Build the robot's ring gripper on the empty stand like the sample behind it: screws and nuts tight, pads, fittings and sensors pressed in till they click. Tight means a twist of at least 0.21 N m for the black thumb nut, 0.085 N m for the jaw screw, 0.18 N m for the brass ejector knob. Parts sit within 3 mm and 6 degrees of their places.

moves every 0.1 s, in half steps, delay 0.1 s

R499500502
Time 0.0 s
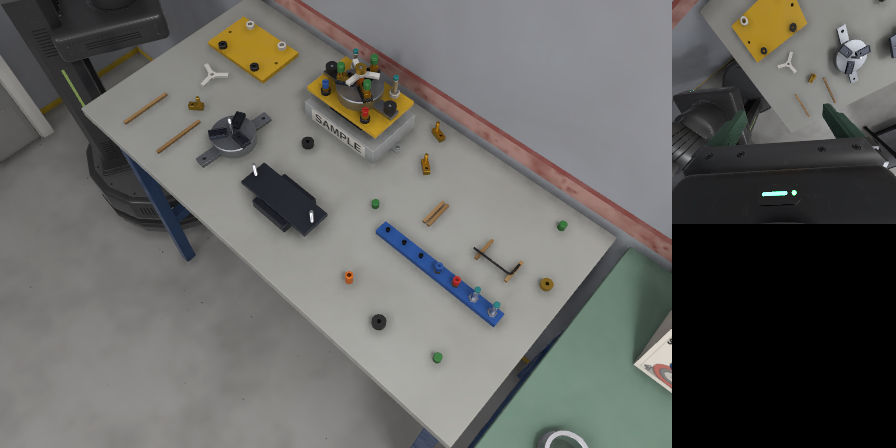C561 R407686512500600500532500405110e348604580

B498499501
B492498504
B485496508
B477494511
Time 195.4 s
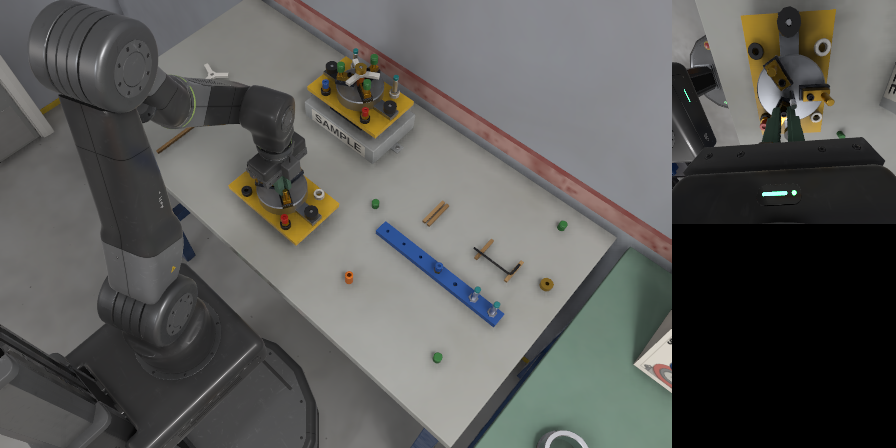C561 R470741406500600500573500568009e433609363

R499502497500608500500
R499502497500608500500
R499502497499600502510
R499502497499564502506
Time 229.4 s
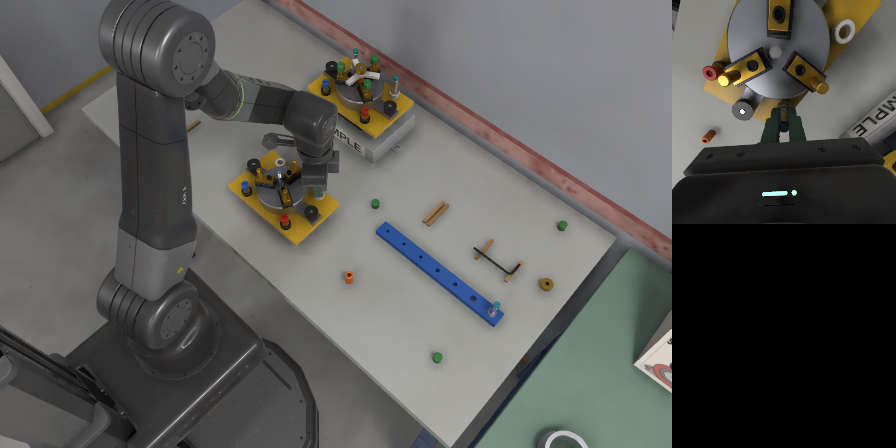C561 R488750411501600500507500600011e447616376

R499506497
R499502497
R499500497
R499498497
R499496497
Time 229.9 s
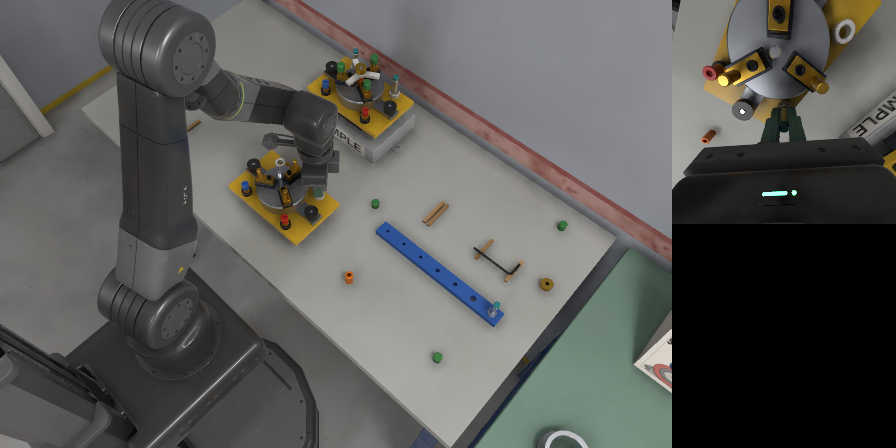C561 R488750411501600500507500600011e447616376

hold
hold
R499496497500500500515
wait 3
R500500500
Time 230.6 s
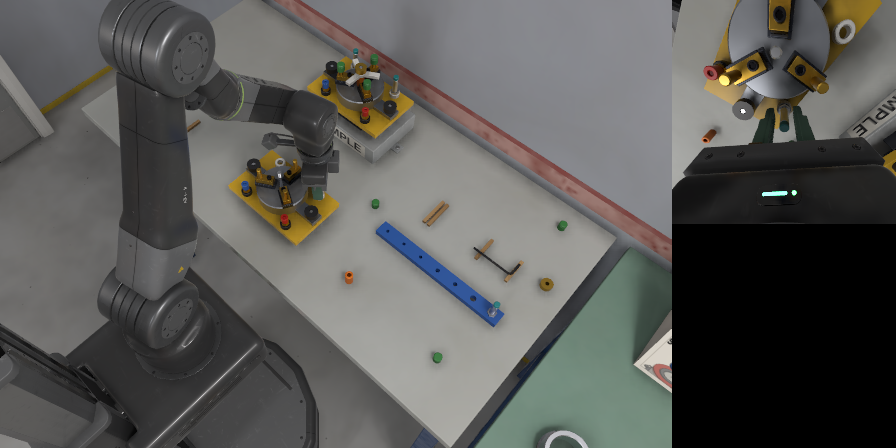C561 R488749411501600500507500600026e446615375

R500500500
R498490499
R499472497
R499454497
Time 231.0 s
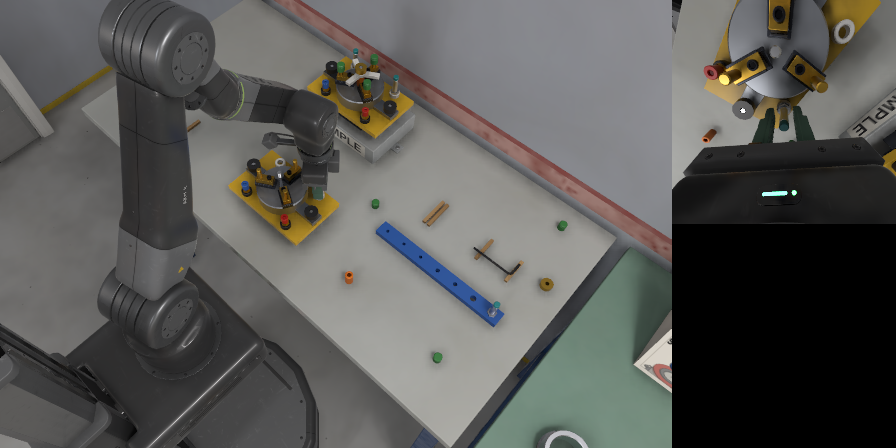C561 R488749411500600500507500600026e446615375

R501442498
R516448487500506500500
R540464466500518500500
R569482447499530502497
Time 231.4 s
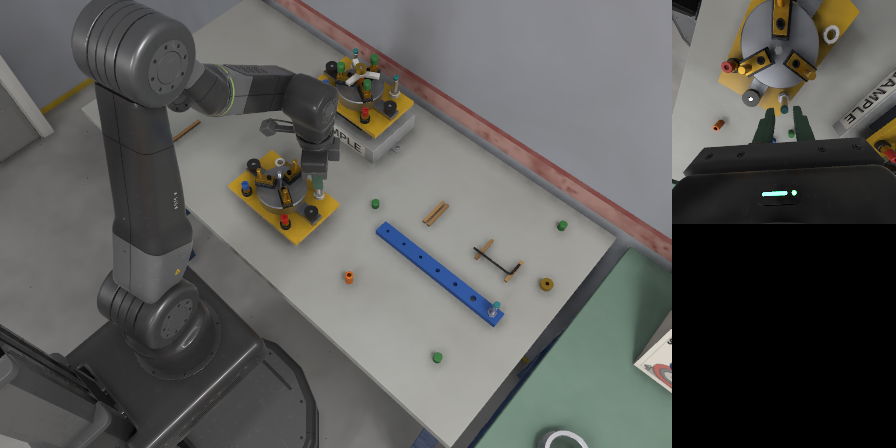C561 R489738410501600500509500600026e442611368

R590494431499538502500
R601504422500542500500
R605506419499542497500
R605508419499542497500
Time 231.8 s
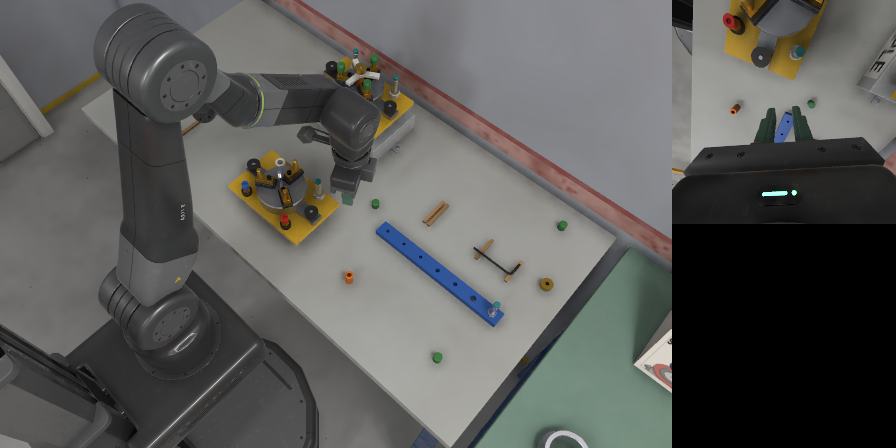C561 R507736396499600501534500594023e450612363

R603510419498542499500
R603512419498544499500
R605512419499544497500
R604514421499542497500
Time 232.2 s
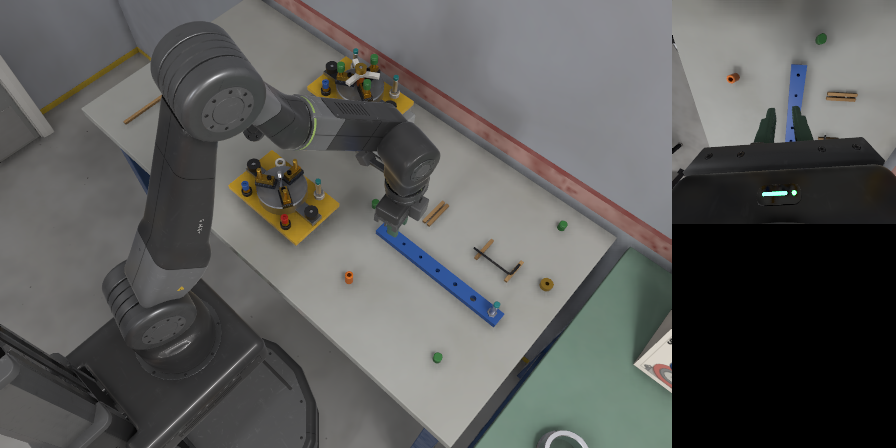C561 R529738379499600500562500579023e464616360

R602514420499542497500
R602516420498544499500
R602516420500544500500
R596518425501540498500
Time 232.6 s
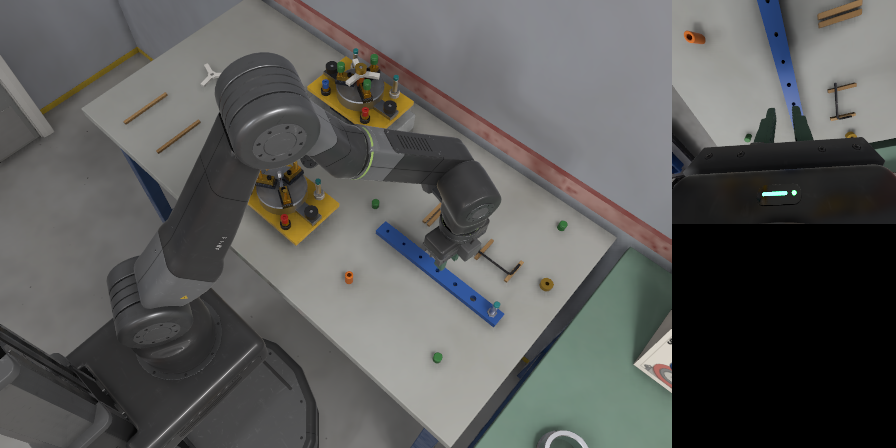C561 R552741362500600500583500555023e480624355

R587518432499536497500
R566518450499528497500
R540518468498518499500
R519512484498508499500
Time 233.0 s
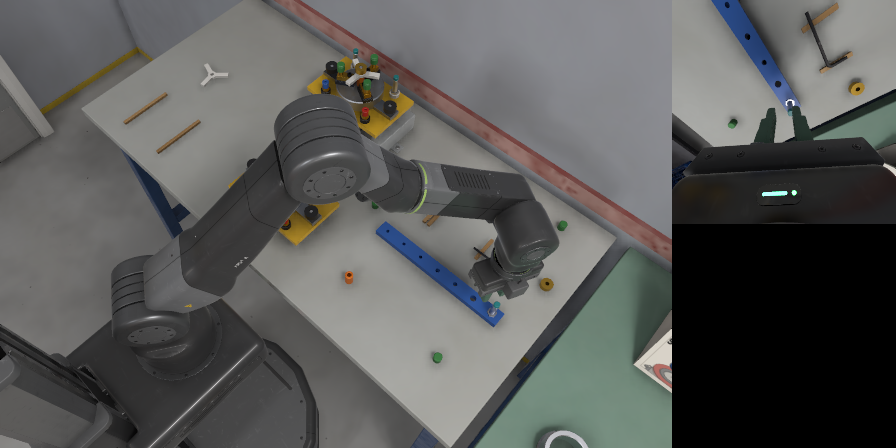C561 R570746347500600500595500531023e494634349

hold
R498498499501500498500
hold
hold
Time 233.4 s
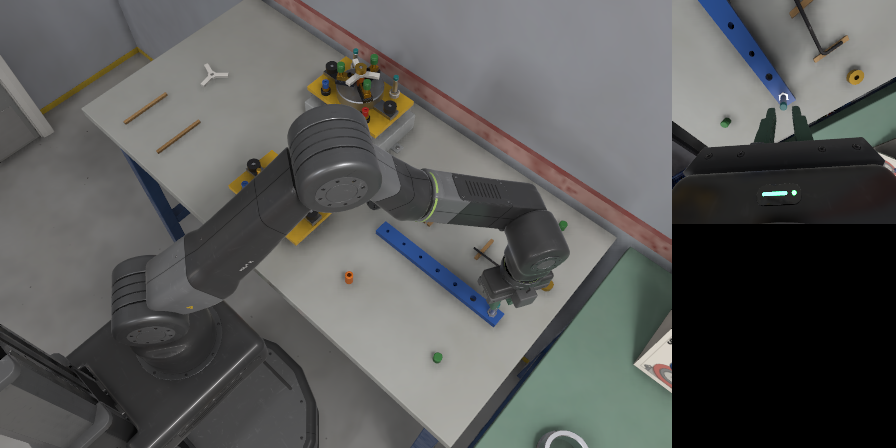C561 R573747345500600500596500528023e497636348

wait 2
R497498503
hold
R496498500
hold
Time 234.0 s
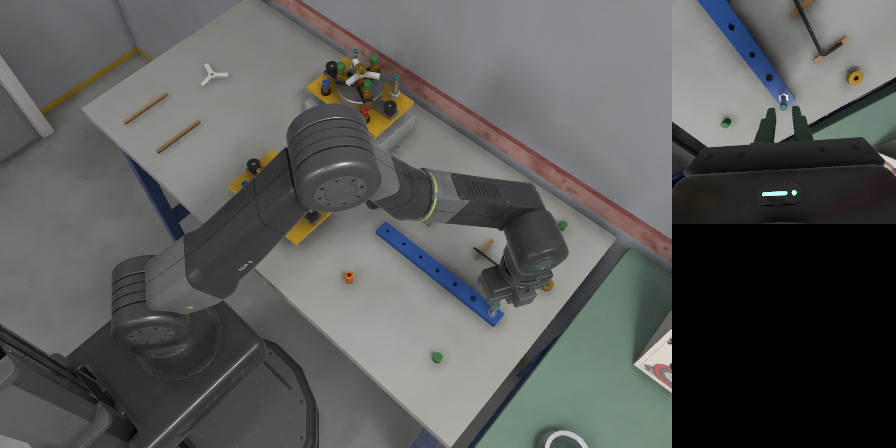C561 R573747346500600500596500528023e496636348

hold
hold
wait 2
R497510501
R499524502
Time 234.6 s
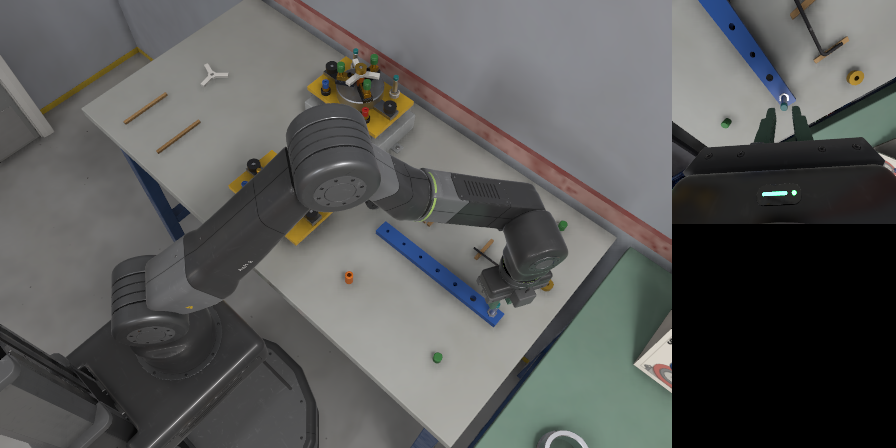C561 R573748346500600500596500528023e496636348

R499544502
R497554501500502500500
R496546500
R497528501500500500500
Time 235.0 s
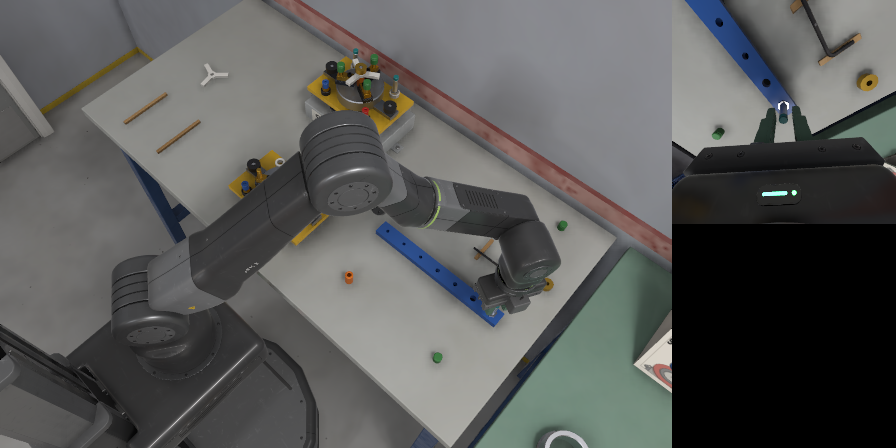C561 R573758346500600500596500527023e500640349

R498512499
hold
hold
R496498500500500500477
hold
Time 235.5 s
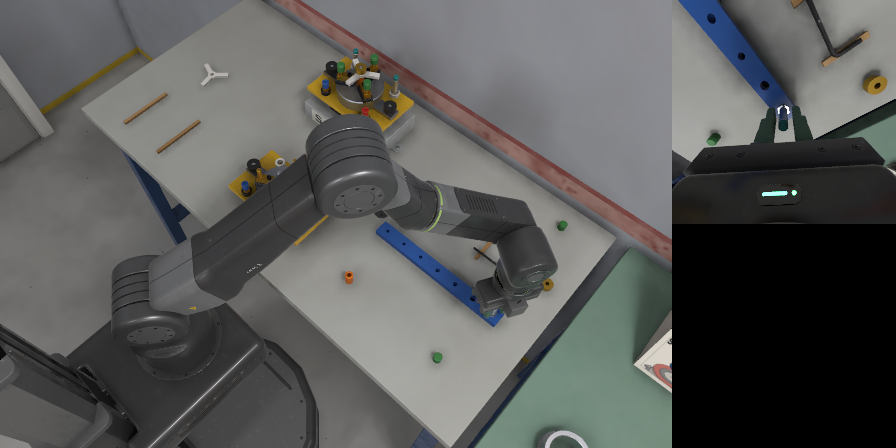C561 R573760346500600500596500527023e502642349

hold
hold
hold
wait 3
R498484499
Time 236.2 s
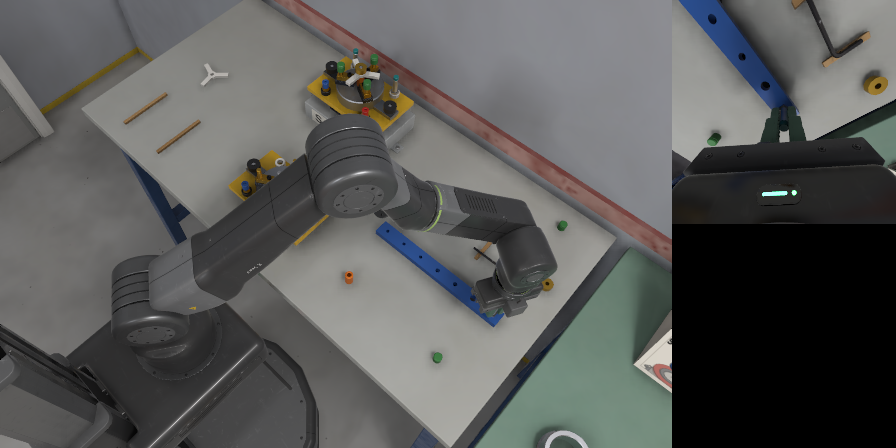C561 R573760346500600500596500527011e502642349

R496472500
R483468511
R468470524
R443466545
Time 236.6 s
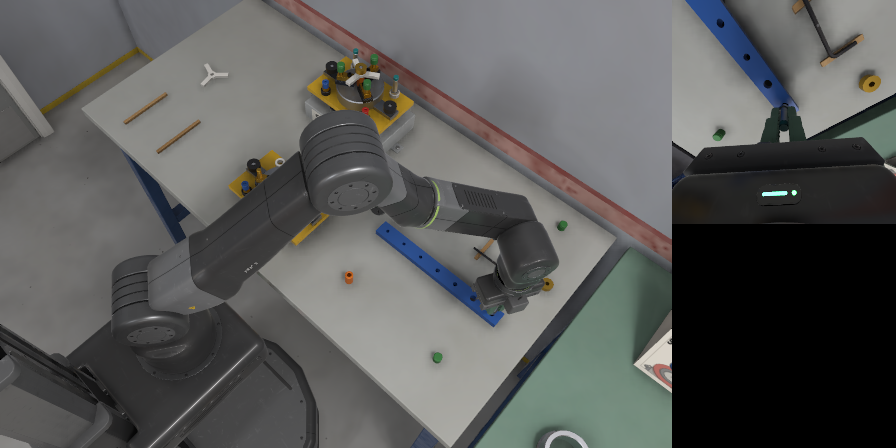C561 R572756347500600500596500527011e499639349

R421458563
R410456571
R405456573
R404456575
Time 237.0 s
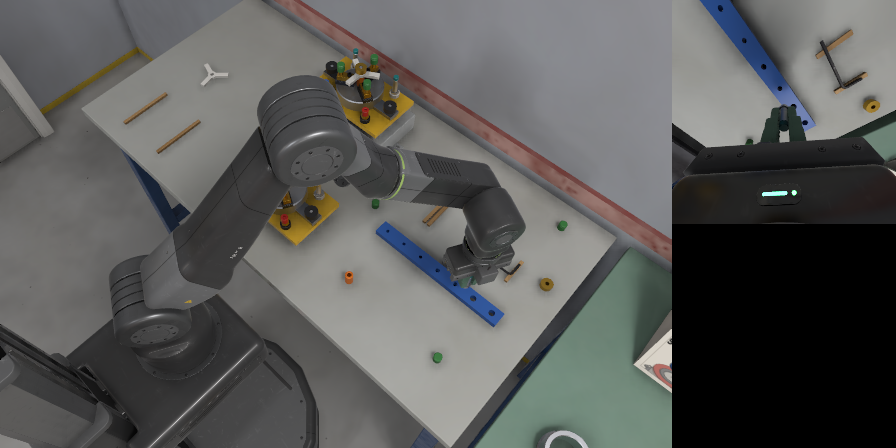C561 R557748359500600500596500527011e487629355

R404456575
R404458575
R402458575
R402458575
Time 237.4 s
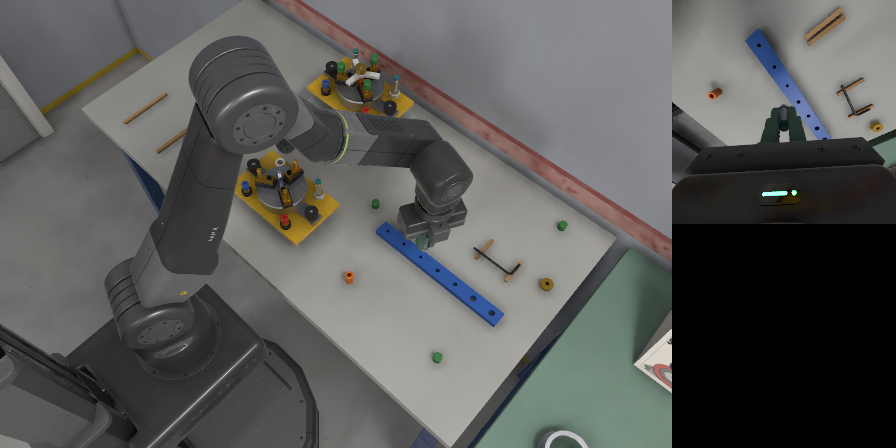C561 R537739375500600500596500527011e469619359

R404458575
R404460575
R404462575
R401464577
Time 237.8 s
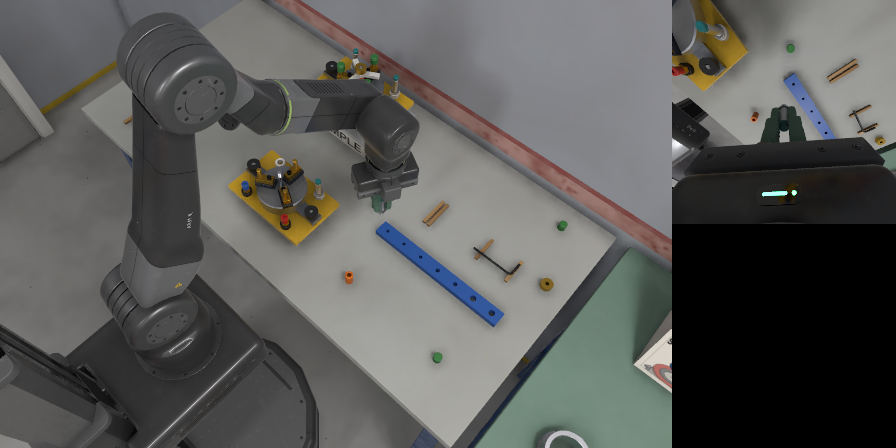C561 R517731391500600500596500527011e453612361

R401468577
R401474578
R403482579
R401494578
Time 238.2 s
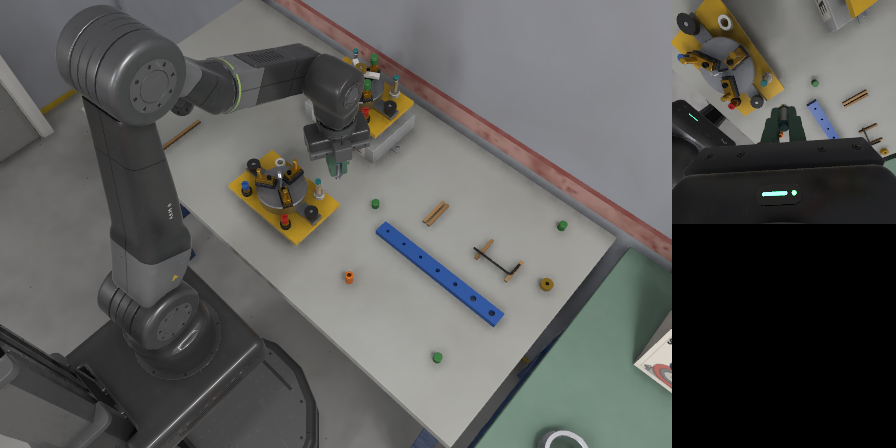C561 R496724408501600500596500527011e440609360

R403506579
R408530577
R417556568
R440576548
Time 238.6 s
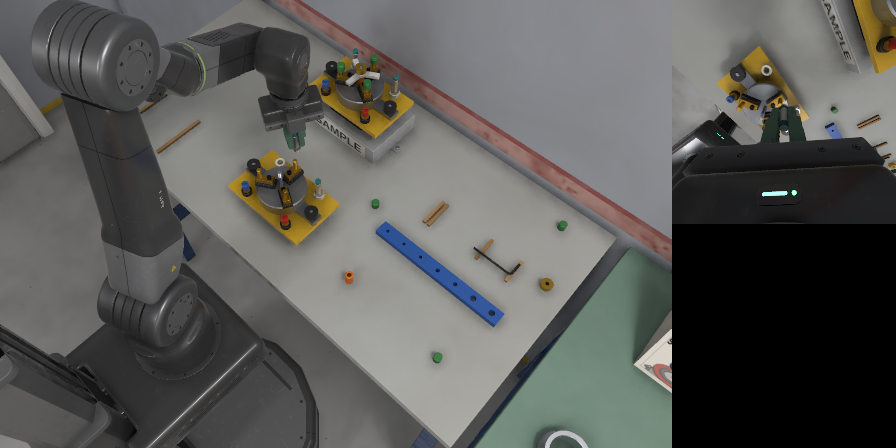C561 R475726424501600500596500527011e433609366

R464580529
R484564513
R497542503
R499520497
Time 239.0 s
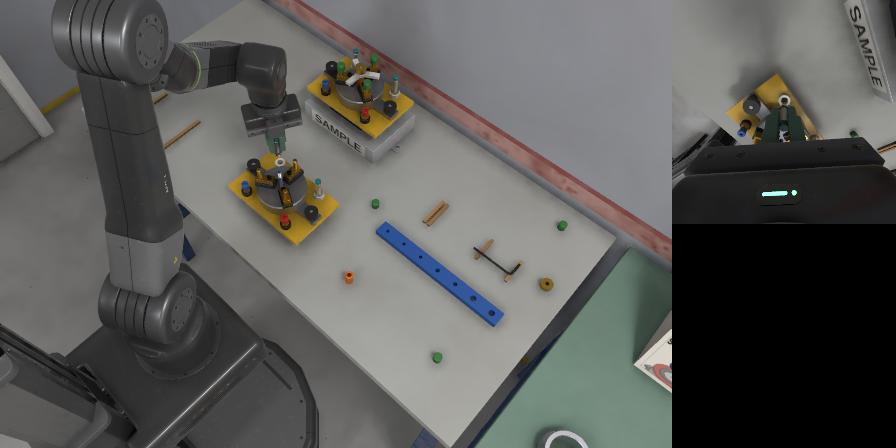C561 R466741432500600500596500527011e434614379

hold
hold
hold
hold
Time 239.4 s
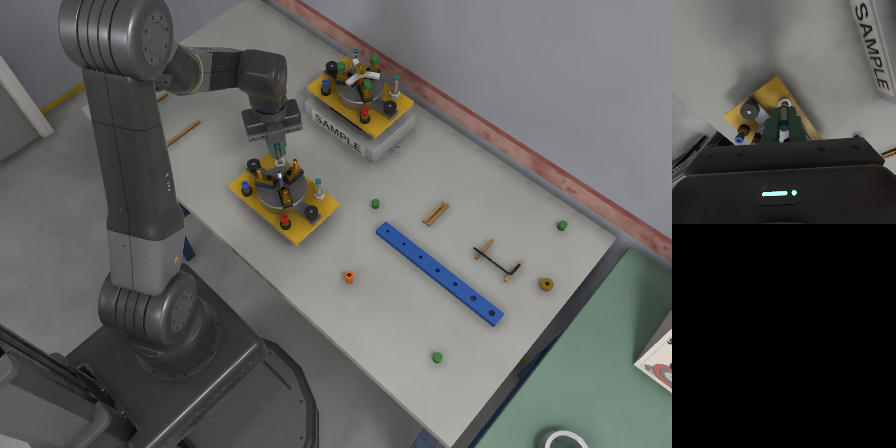C561 R466744432500600500596500527011e434615380

hold
R501498498
R503500497
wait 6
R499508497
R499518497
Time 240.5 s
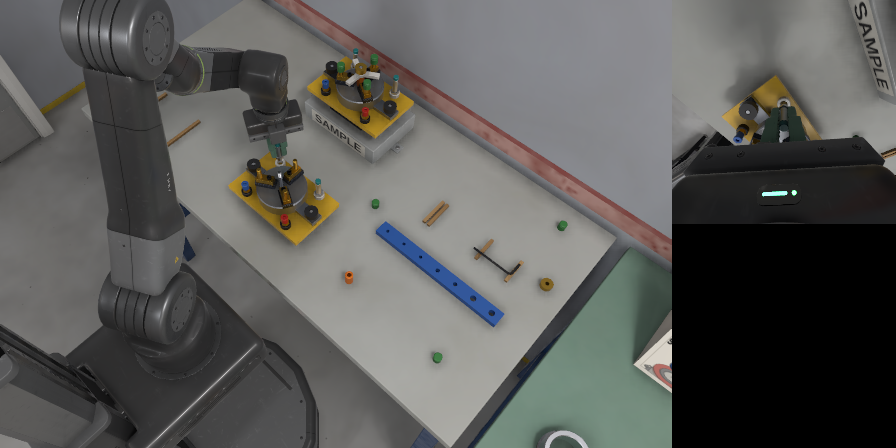C561 R466744432500600500596500527011e434615381

R499524497
R501526498
R501524498
R499518497
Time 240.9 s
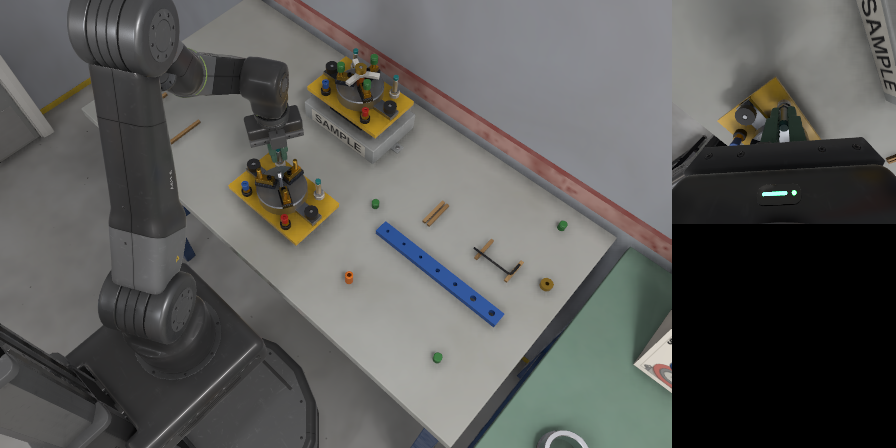C561 R466749432500600500596500527011e435617384

R499518497
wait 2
R499510497
R499504497
R499500497
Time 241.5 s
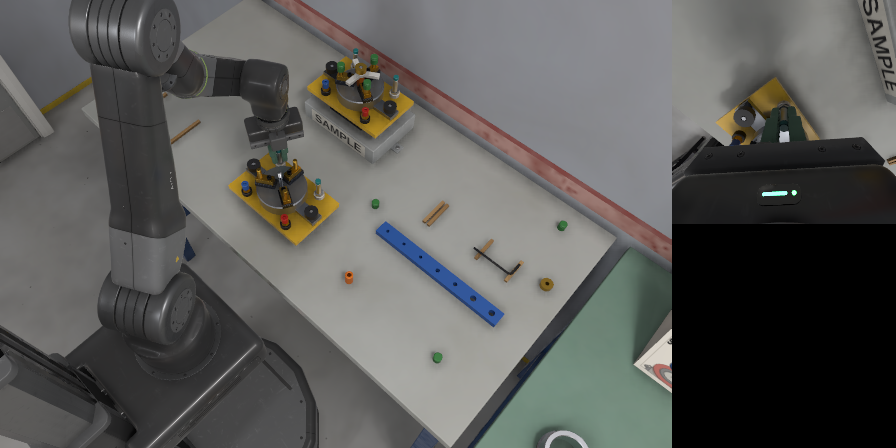C561 R466749432500600500596500527011e435617384

R499498497
R499496497
R499494497
hold
hold
R499494497500500500515
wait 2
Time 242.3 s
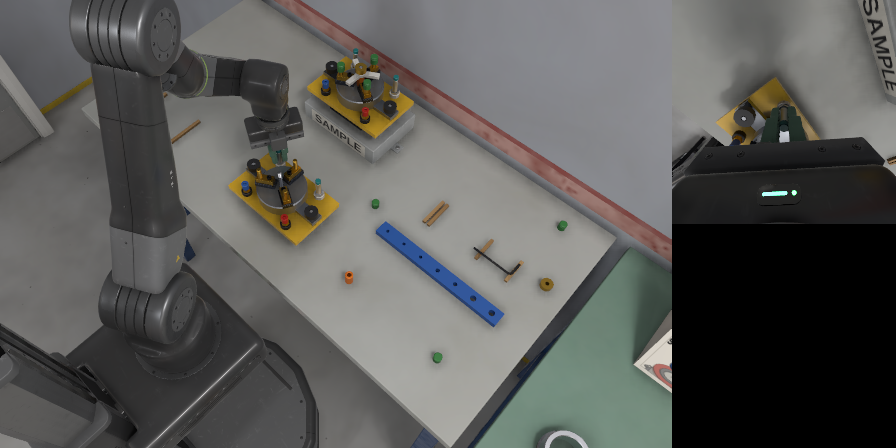C561 R466749432500600500596500527011e435617384

hold
hold
hold
R501492498
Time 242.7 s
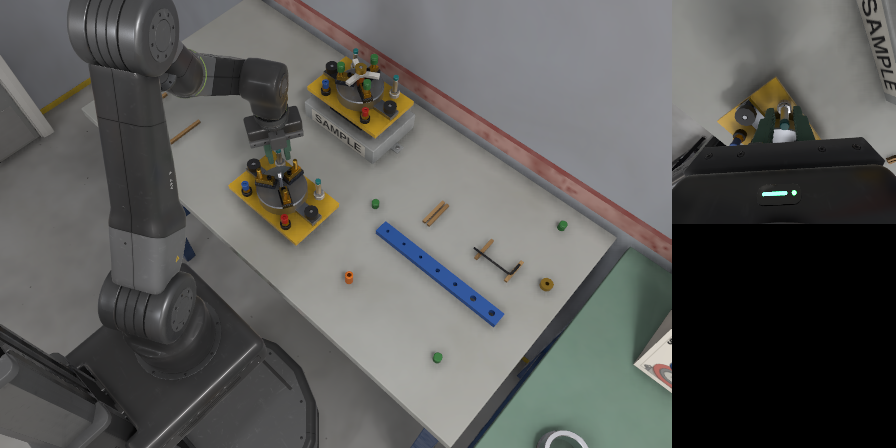C561 R466749432500600500596500527026e435617384

R501474498
R501446496
R506414496
R528410487
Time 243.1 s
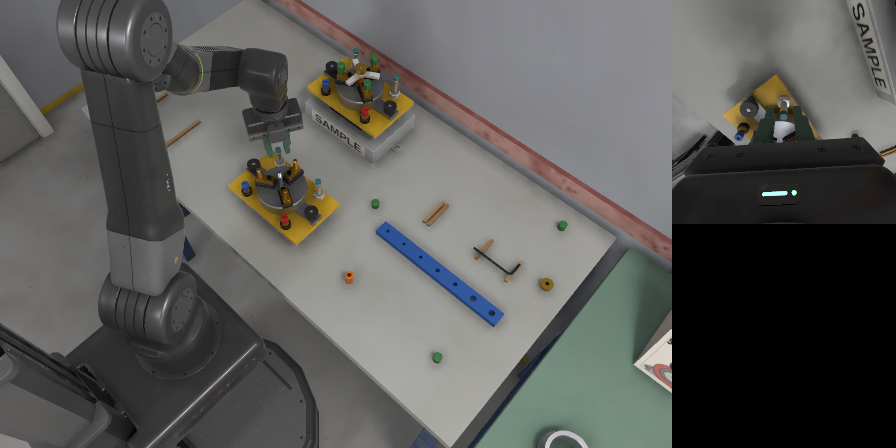C561 R467741431500600500596500527026e434615379

R561432474
R591468461500500500504
R610502457
R615528453
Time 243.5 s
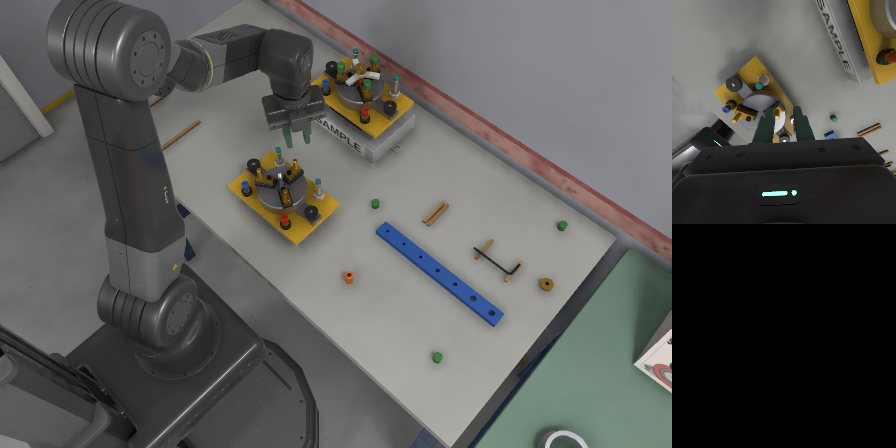C561 R481729426500600501596500527026e436611369

R615544455
R610554455
R608562457
R593568462
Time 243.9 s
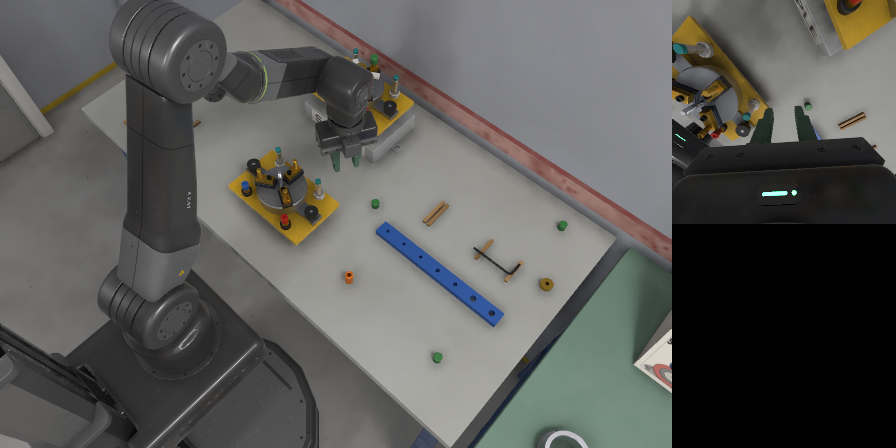C561 R505738416499600501596500527030e450616374

R573574469
R548568479
R523552489
R506530496
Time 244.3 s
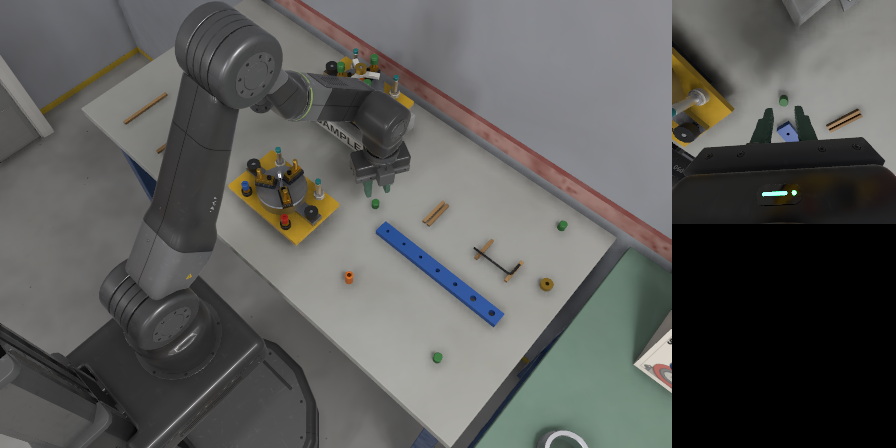C561 R519753411499600501596500527030e465624379

hold
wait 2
R498500499
hold
R497500501
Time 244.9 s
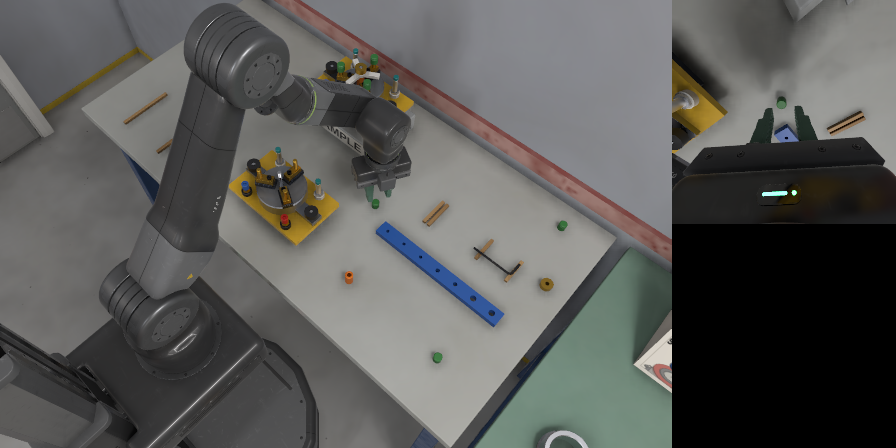C561 R520756410500600500596500527030e467626381

hold
hold
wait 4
R494508498
R492520497500498500500
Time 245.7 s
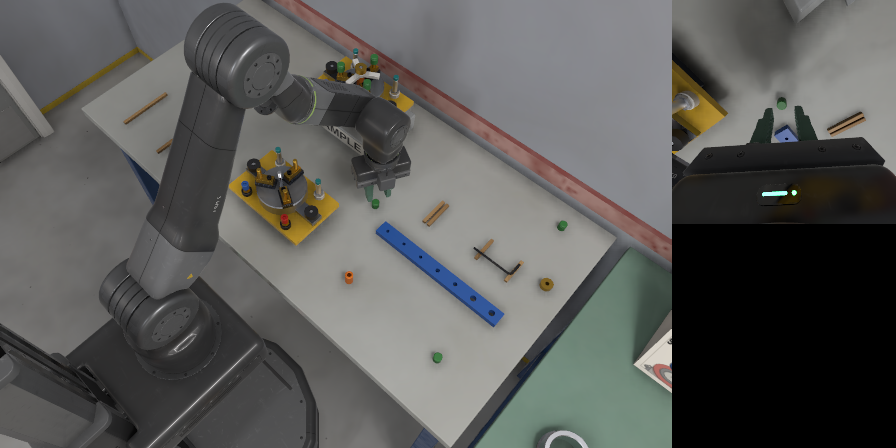C561 R520756411500600500596500527030e467626381

R494534500
R496542500
R496536499
R498522499
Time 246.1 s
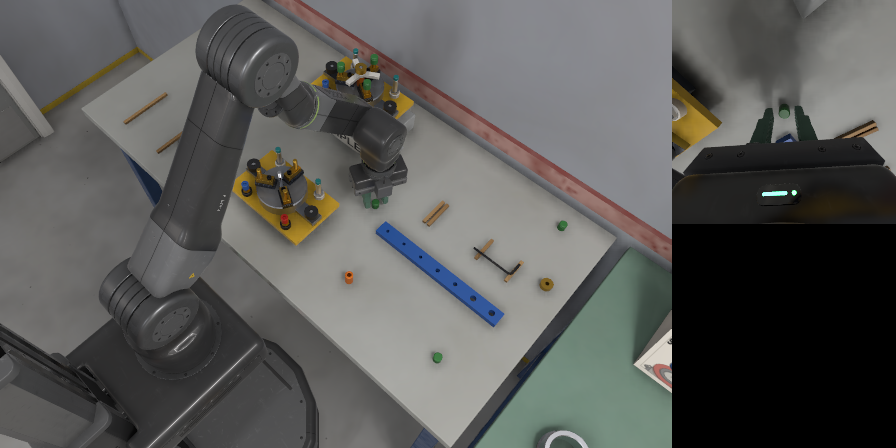C561 R518764411500600500596500528030e470630384

R499510497
hold
hold
R498498499500500500470
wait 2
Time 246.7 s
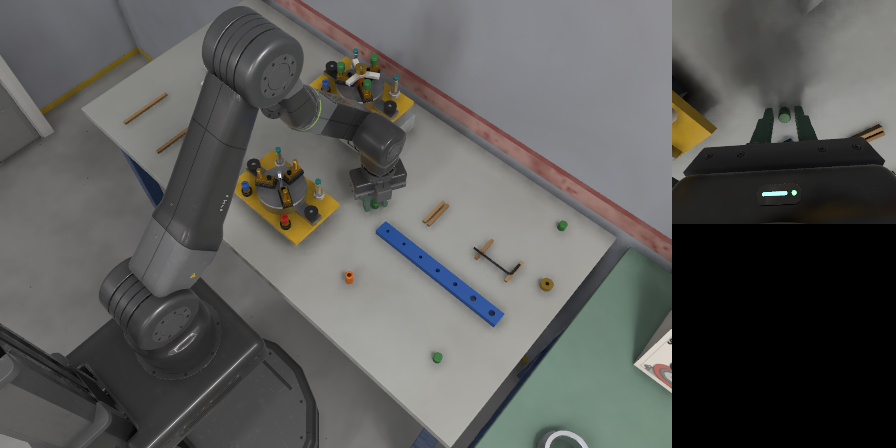C561 R518766411500600500596500528030e471631386

hold
hold
hold
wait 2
R498484499
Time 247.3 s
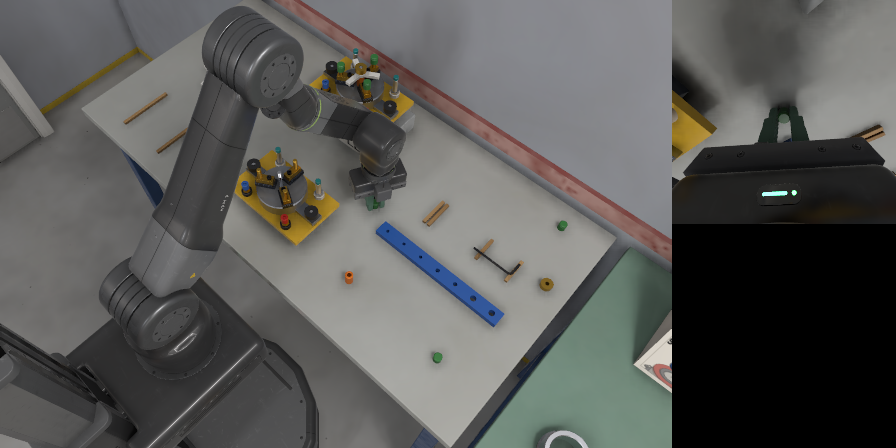C561 R518766411500600500596500528016e471631386

R498466499
R491438501500494500500
R480414503500486500500
R461402507500474500500
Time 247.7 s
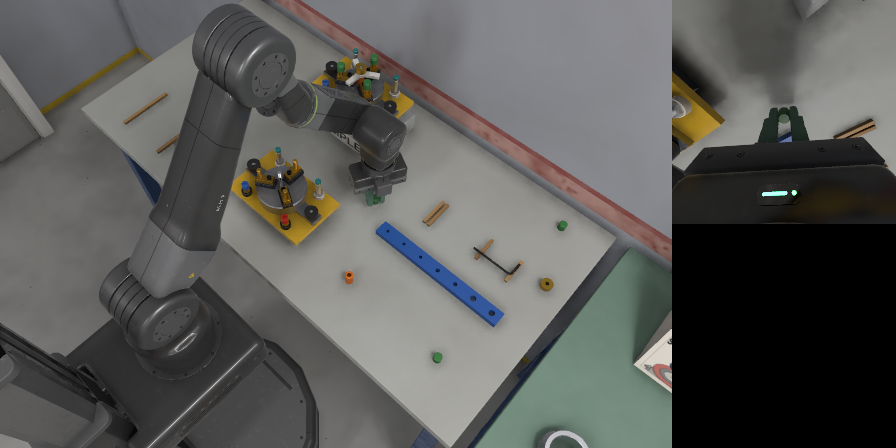C561 R518759411500600500596500530016e468627382

R440404512500460500500
R419420517498446499500
R405438520497434501500
R395454523499426502500
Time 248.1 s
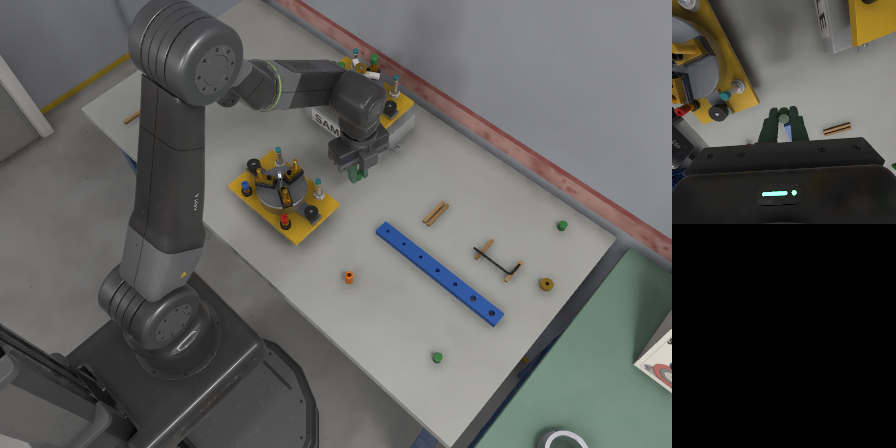C561 R506739414501600500583499555016e452616373

R394466522501426503500
R401476519501432503500
R417486516500442500500
R445498511500460500500
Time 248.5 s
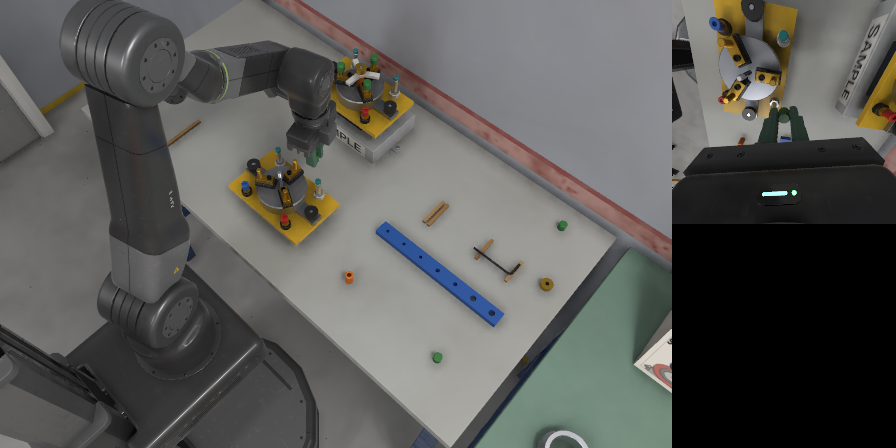C561 R484731418500600500544500590016e438611367

R467508507499478502500
R488508504501490503500
hold
hold
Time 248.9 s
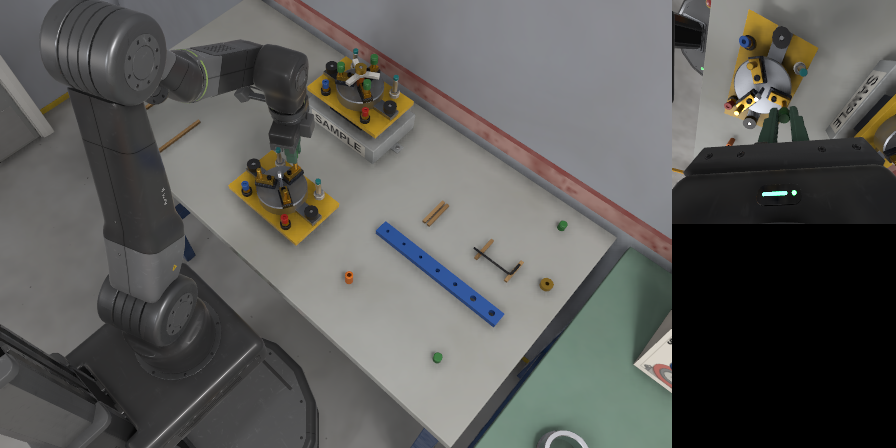C561 R476732420500600500524500597016e435610367

hold
hold
hold
hold
R501498498
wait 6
R499510497
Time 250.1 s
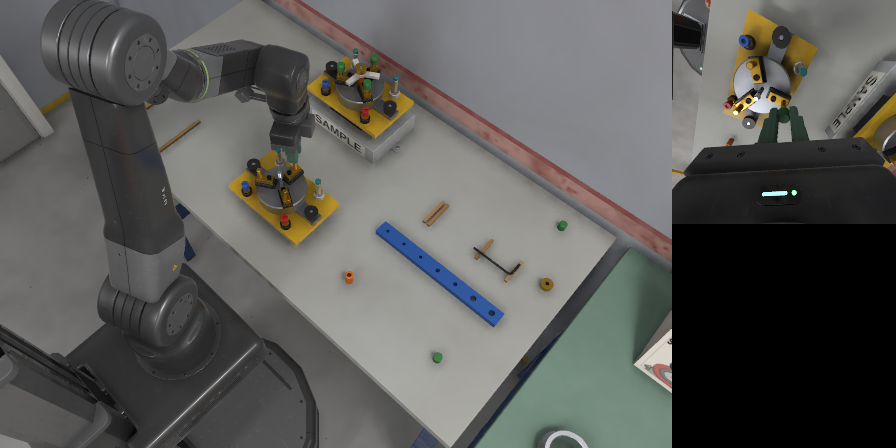C561 R476732420500600500524500597016e435610367

R500522496
R500530496
R499530497
R499528497
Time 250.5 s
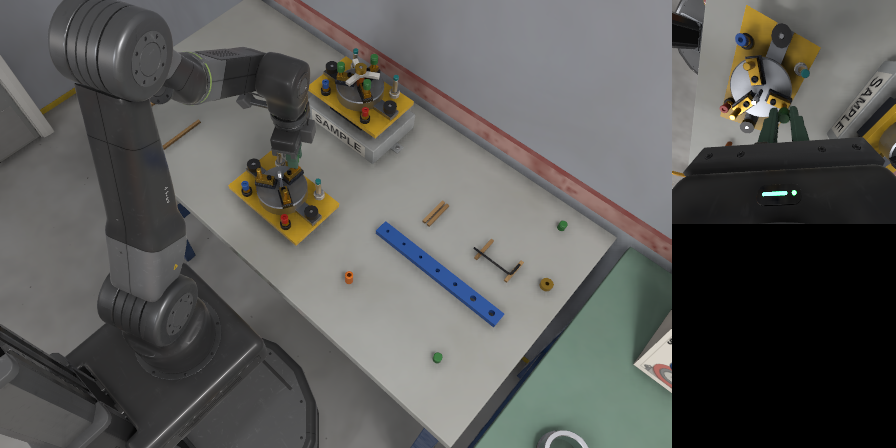C561 R476737420500600500524500597016e436611369

R499520497
R499516497
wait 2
R499510497
R499504497
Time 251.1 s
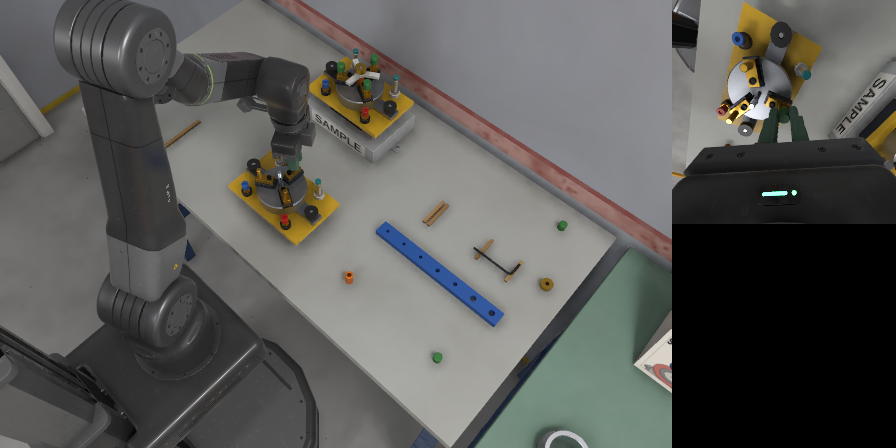C561 R476738420500600500524500597016e437612371

R499502497
R499498497
R499496497
hold
hold
